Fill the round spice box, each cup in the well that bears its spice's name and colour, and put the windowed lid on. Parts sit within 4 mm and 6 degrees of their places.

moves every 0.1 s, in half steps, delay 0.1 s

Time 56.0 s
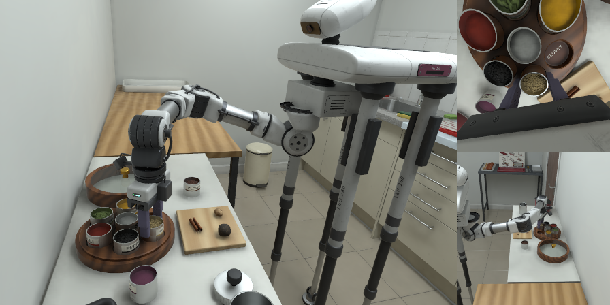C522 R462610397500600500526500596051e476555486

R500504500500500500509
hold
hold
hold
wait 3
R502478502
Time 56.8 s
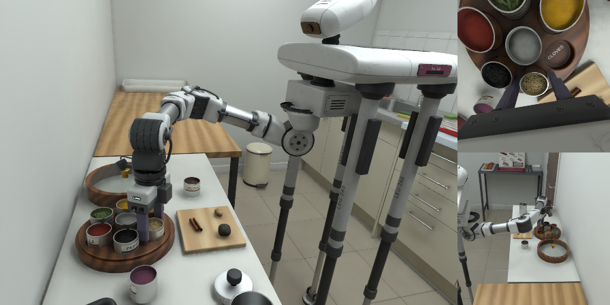C522 R462611397500600500526500596060e476556486

R502452504
R502428516
R507420533500500500514
R514430556
R520452576
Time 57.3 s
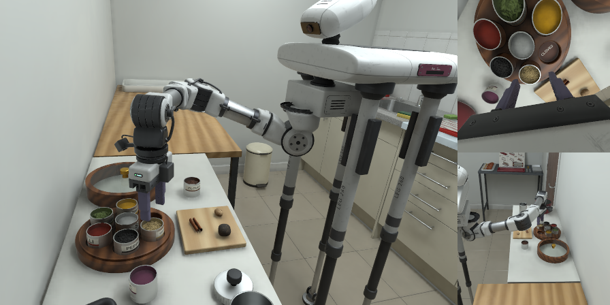C522 R463597401500600500526500596060e478549489

R523480591
R524504597
R524518597
R524524597
R526524597500498500500
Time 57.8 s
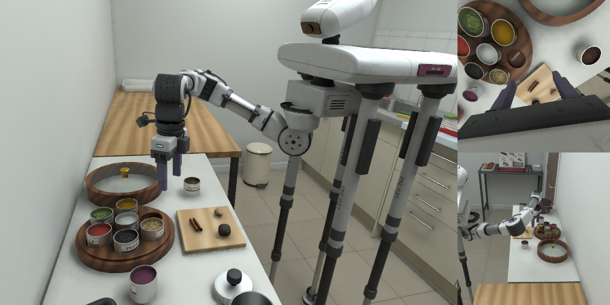C522 R469593425499600500526500597074e482546513

R526526597e536512596
R525528593
R523528587
R519528574
R514528560
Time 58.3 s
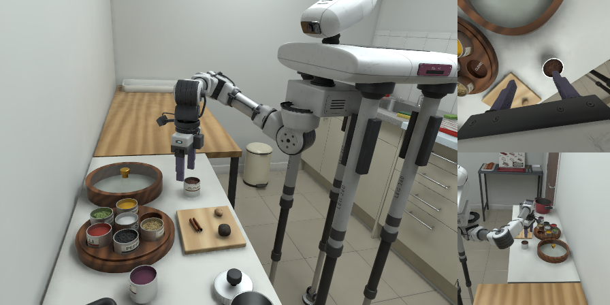C522 R476600450499600499525501597074e492551539

R510524537
R506520519
R501514508
R500508502
hold
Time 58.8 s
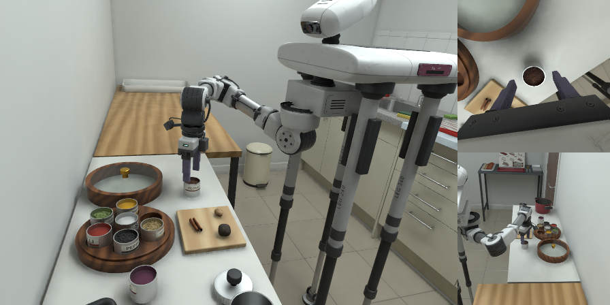C522 R479606460500600500525500597074e497555547

hold
R500500500
hold
R500504500
R502520498
R502536498500500500490
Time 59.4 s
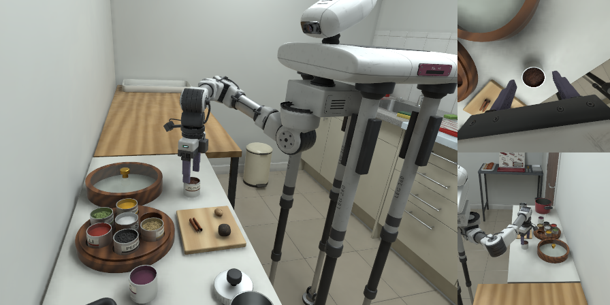C522 R479607460500600500525500597074e497555547

R502536498
R500526500
R500514500
hold
hold
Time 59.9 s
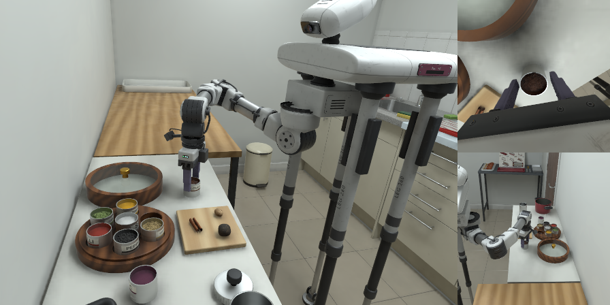C522 R479614460500600500525500597064e496559548

R502500500500500500480
hold
R500500500
hold
hold
R500500500498500500504
